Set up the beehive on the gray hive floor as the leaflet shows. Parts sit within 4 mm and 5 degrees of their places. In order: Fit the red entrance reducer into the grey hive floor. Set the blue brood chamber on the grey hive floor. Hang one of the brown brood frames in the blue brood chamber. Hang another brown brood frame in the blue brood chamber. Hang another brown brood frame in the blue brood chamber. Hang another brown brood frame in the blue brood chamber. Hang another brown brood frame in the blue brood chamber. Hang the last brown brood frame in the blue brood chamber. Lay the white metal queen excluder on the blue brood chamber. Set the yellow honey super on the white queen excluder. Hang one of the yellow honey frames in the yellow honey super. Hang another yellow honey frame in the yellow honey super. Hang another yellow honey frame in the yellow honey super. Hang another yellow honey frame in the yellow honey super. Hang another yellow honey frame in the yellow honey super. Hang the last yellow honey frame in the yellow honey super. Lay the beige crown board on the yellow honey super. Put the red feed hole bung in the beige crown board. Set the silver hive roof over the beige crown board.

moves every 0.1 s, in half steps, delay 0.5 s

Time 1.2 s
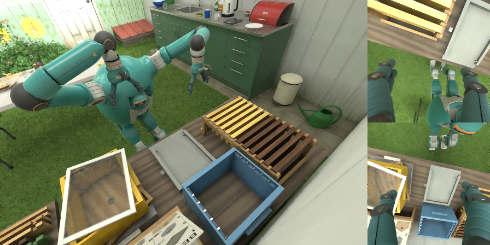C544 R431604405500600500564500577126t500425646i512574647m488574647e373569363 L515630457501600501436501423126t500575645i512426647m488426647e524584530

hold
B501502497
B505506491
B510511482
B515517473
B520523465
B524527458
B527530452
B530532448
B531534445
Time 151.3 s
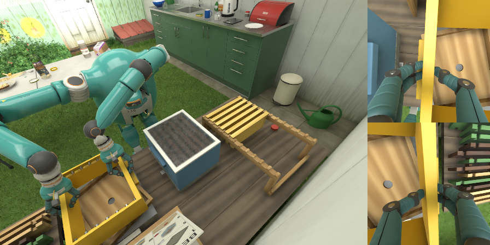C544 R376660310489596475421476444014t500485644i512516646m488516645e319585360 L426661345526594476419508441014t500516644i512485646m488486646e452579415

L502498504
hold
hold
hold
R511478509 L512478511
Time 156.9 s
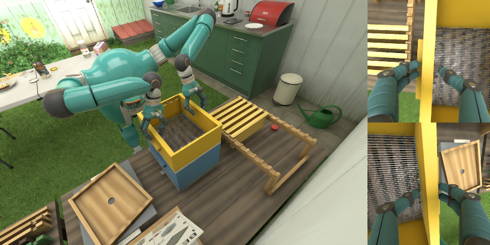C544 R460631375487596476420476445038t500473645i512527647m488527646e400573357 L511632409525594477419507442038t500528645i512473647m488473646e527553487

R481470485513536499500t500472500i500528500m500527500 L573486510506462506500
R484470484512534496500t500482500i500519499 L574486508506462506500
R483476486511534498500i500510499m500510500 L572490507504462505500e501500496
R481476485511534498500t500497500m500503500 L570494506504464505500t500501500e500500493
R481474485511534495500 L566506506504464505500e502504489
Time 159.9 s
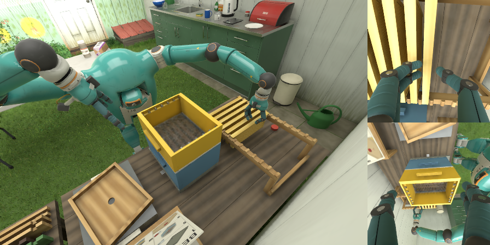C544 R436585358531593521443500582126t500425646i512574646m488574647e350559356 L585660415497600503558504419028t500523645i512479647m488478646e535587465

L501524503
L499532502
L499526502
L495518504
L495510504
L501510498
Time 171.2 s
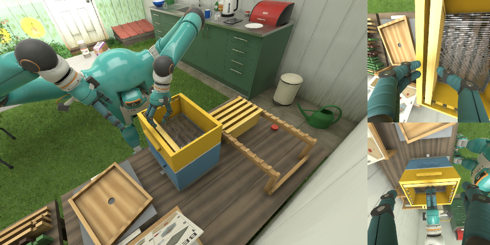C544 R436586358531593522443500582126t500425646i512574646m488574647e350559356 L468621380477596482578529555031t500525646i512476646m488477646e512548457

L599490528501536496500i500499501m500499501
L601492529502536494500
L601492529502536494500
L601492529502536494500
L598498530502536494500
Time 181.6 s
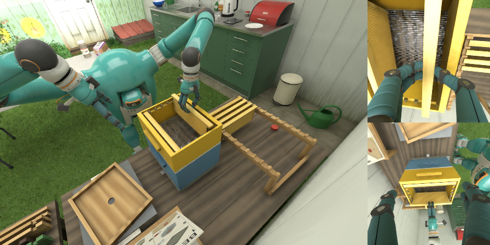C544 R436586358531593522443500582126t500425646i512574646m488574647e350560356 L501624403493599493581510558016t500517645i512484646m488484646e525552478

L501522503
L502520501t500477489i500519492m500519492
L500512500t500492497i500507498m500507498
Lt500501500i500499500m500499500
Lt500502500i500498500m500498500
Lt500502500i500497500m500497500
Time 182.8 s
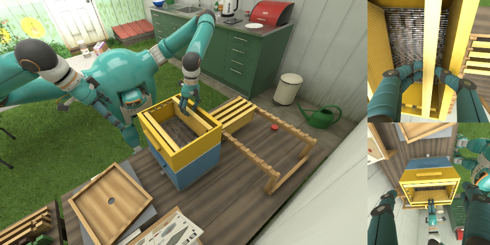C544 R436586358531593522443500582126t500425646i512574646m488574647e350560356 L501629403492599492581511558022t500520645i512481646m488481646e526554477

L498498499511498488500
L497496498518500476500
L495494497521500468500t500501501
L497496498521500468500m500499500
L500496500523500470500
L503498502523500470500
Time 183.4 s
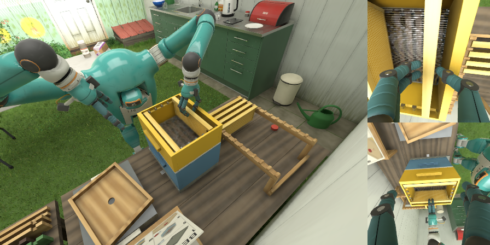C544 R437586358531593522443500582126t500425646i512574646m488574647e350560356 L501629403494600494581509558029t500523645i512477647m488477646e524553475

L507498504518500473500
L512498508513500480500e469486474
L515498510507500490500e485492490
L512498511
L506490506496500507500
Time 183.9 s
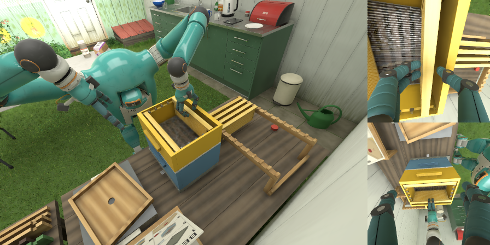C544 R436586358531593521443500582126t500425646i512574646m488574647e350560356 L502628403521597514579475557031t500524646i512477647m488477646e513547460

L500480500491500513500
L497474498487500516500
L497478498488500514500
L498486499493500510500
L498494499
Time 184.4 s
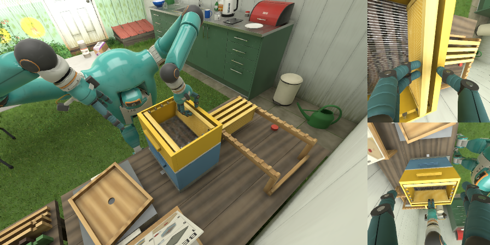C544 R437586358531593522443500582126t500425646i512574646m488574647e350560356 L505627406532592521575462554031t500524646i512476647m488476646e511545459

hold
hold
hold
L517492507499510502500t500499500
L534482513497520505500t500495498i500503499m500503499
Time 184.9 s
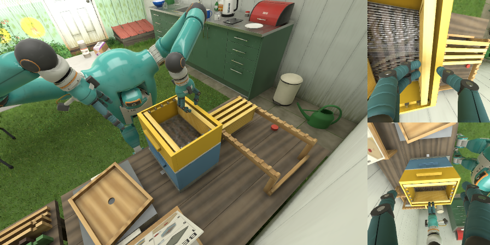C544 R437586358531593522443500582126t500425646i512574646m488574647e350560356 L504622405521597513578475557031t500524646i512476647m488476646e514545465

L549474521497528508500t500499500i500502500m500502500
L557472523498534506500t500495498i500504499m500503499
L559478523498536506500t500501501i500500501m500500501
L559488523497538508500
L559504523497538508500
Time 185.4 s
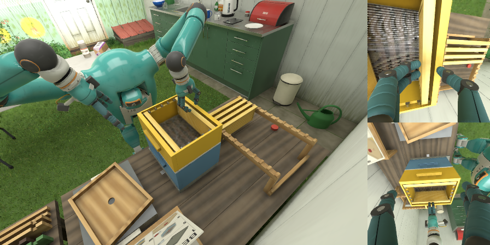C544 R436586358531593522443500582126t500425646i512574646m488574647e350560356 L506621406521597512581476553031t500524646i512476647m488476646e517546469

L558514522498536506500
L548522518499530504500t500501500
L539524514499526504500e513518523
L539530514501528506500e512518522
L545536516500530507500
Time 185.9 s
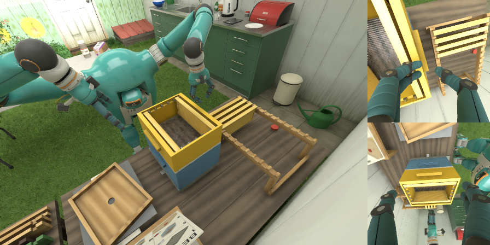C544 R436586358531593522443500582126t500425646i512574646m488574647e350560356 L521616412516599503596484525027t500522646i512478647m488478647e525551484

L550544519500532507500
L554546519501536506500
L556546521503538507500
L554546519503536507500
L554548519504536505500
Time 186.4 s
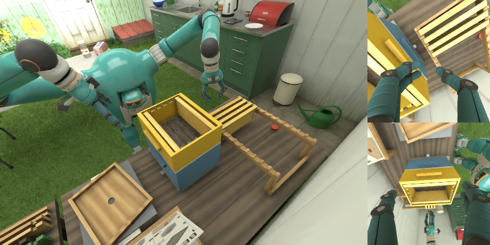C544 R436586358531593522443500582126t500425646i512574646m488574647e350560356 L533623417510599500599490497029t500523646i512478647m488477647e530558492

L557548519504538505500
L555546518504538505500
L554546519506536506500e507518490
L554548519506536506500e507518483
L555548518504538505500
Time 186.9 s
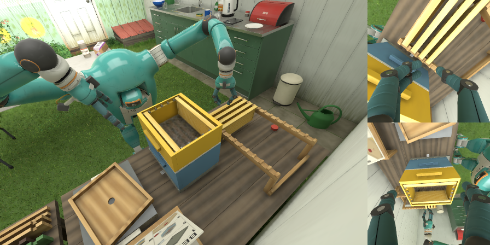C544 R436586358531593521443500582126t500425646i512574646m488574647e350560356 L548635422503600500593497465029t500523646i512478647m488477647e534566495

L554548519504538505500
L551546517504534505500
L537546513502526504500
L523544508501516503500
L511528505502508501500
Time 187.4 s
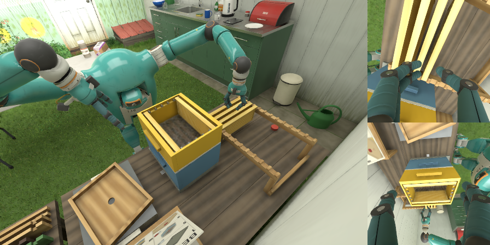C544 R436585358531593521443500582126t500425646i512574646m488574647e350560356 L562648428497600504576505435029t500523646i512478647m488477647e536572491

L504510501
hold
hold
L500512500
L501524498
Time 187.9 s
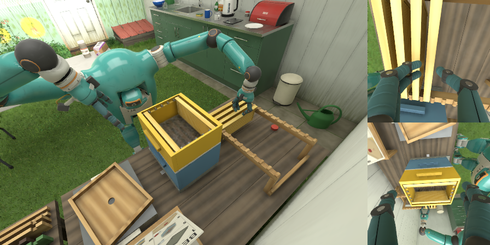C544 R437586358531593521443500582126t500425646i512574646m488574647e350560356 L572660432494599508558510419029t500523646i512478647m488477647e538579487

L502530497500502500500
L501526498
L499518502
L497510505
L500512500
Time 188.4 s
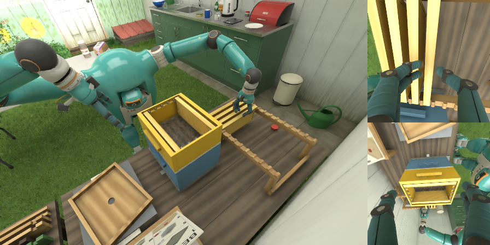C544 R436586358531593521443500582126t500425646i512574646m488574647e350560356 L573662432494599508558510419029t500523646i512478647m488477647e538580486

L504518493t500495500i500505500m500504500
L503516495t500494500i500505500m500505500
L502508501i500500499
L499504504498500499500t500499500i500501500m500501500
Lt500491496i500508497m500507497
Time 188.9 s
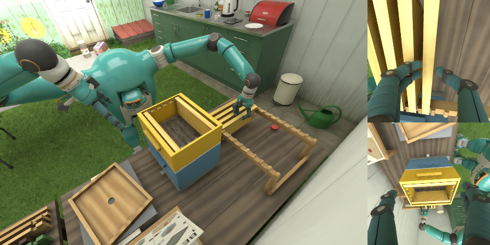C544 R436586358531593521443500582126t500425646i512574646m488574647e350560356 L573667432494599508557510418028t500523646i512479647m488478647e539582485

L501496503t500479490i500517494m500516494
L501486503t500469482i500525489m500524489
L500476500
L498474499t500469483i500525489
L498482499t500470483m500524489
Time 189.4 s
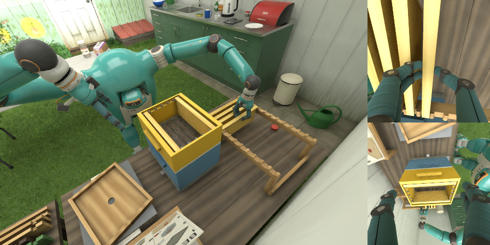C544 R436586358531593522443500582126t500425646i512574646m488574647e350560356 L573669431494599508557510418019t500519646i512482646m488482647e539583484

hold
hold
hold
L500476500
L500450500e497474505
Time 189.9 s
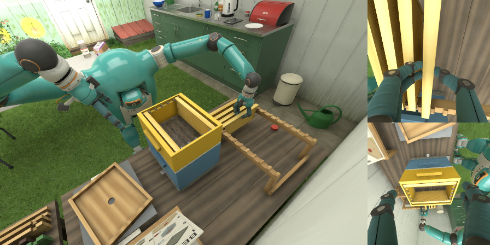C544 R436585358531593521443500582126t500425646i512574646m488574647e350560356 L573665431494600508557510418016t500516644i512484646m488484646e539581486

L500422500
L497406501
L494396498500494500500
L484398494502488501500
L472404488502478501500
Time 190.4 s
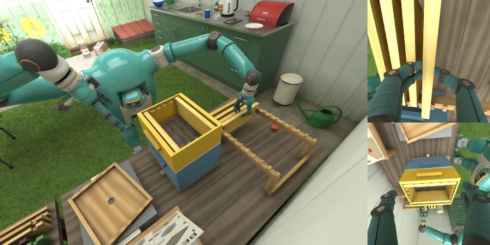C544 R437586358531593522443500582126t500425646i512574646m488574647e350560356 L573660431494600508557510418016t500516644i512484646m488484646e538579487

L462414482500468500500
L456420480500464500500e484460499
L455424482502464501500e483462496
L454424479502464501500
L454426479499464502500
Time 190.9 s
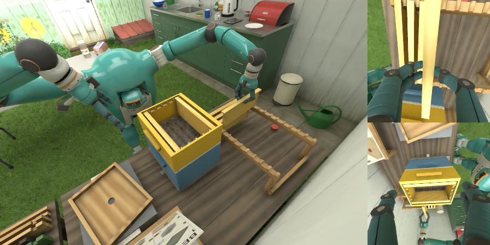C544 R437586358531593522443500582126t500425646i512574646m488574647e350560356 L570634430494600508564510424016t500516644i512484646m488484646e535570489

L452430478499464502500
L450436478502462501500
L445444475502462501500
L440454472500464500500
L435464471499464502500
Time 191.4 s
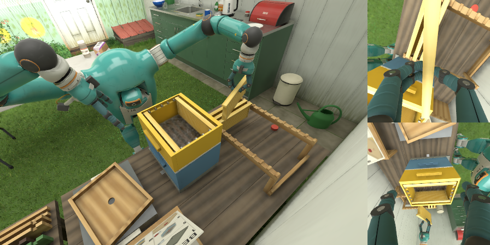C544 R437586358531593522443500582126t500425646i512574646m488574647e350559356 L558613424492600505586510450016t500516644i512484646m488484646e531561489

L432474469499464502500e481472489
L426484467502464501500
L421490464502462501500
L421494464499462502500
L419498463499462502500
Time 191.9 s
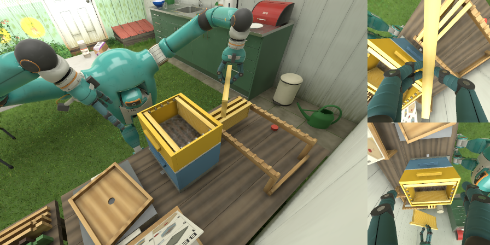C544 R436586358531593522443500582126t500425646i512574646m488574647e350559356 L542599417491600501598510482016t500516644i512484646m488484646e528554487

L419500463499464502500
L417500462500464500500e483488472
L417500462500462500500
L416502463501462503500
L413498461499466502500
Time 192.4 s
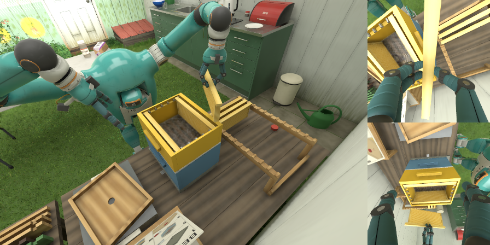C544 R437586358531593521443500582126t500425646i512574646m488574647e350560356 L521597407490600498598510516016t500516644i512484646m488484646e522548482

L410498459499470502500
L406498457499478502500
L410502459500486500500
L422504465
L440506472
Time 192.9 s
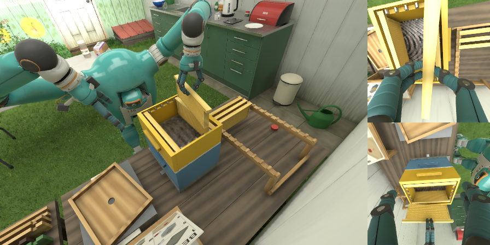C544 R437586358531593521443500582126t500425646i512574646m488574647e350560356 L499597396492600495587510548016t500516644i512484646m488484646e516543473

L462516482499500502500
L482524491
L495518497
L498508499
hold
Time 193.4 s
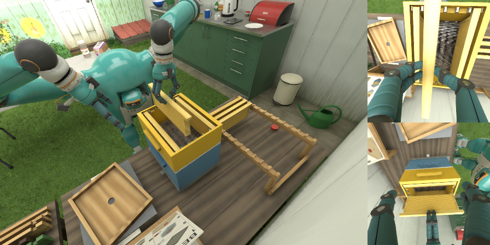C544 R436586358531593522443500582126t500425646i512574646m488574647e350560356 L477597386493600494581510558016t500516644i512484646m488484646e505539460

hold
Lt500471484i500525488
hold
L502502501
L503516499502500501500
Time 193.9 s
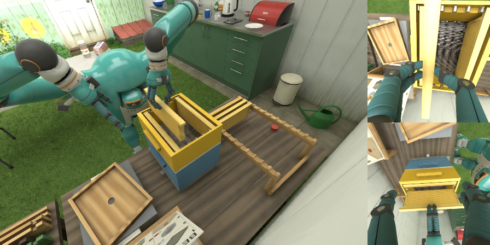C544 R436586358531593522443500582126t500425646i512574646m488574647e350560356 L474601385492599493581510558016t500516644i512484646m488484646e504540458

L507532497e503506492
L505552496
L501566498
L500574500
L500568500
L502554501
L502538501
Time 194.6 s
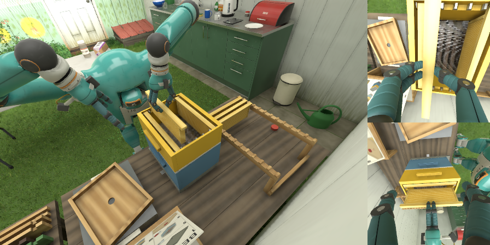C544 R437585358531593521443500582126t500425646i512574646m488574647e350560356 L475608384491599494581510557016t500516644i512484646m488484646e505541457

L500520500
hold
L500500500
hold
hold
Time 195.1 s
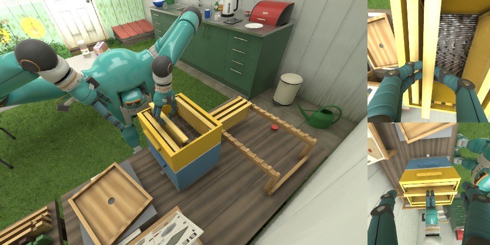C544 R437586358531593522443500582126t500425646i512574646m488574647e350560356 L475624384492599494581510558016t500516644i512484646m488484646e508546454

hold
L498508499500498500500
L497518501
L497524501501500498500
L497522501t500478489i500520492m500519492
Lt500492497i500507498m500507498
L500500500t500501500i500499500m500499500
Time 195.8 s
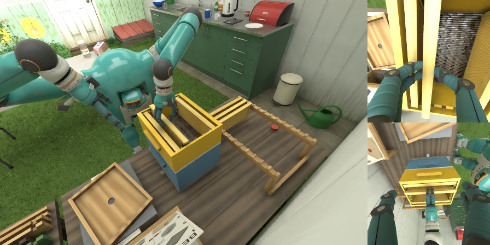C544 R437586358531593522443500582126t500425646i512574646m488574647e350560356 L475626384491599494581510558016t500516644i512484646m488484646e508547453

L500484500t500501500
L500468500i500499500m500499500
L499462502
L500466500i500499500
L500478500t500501500m500499500
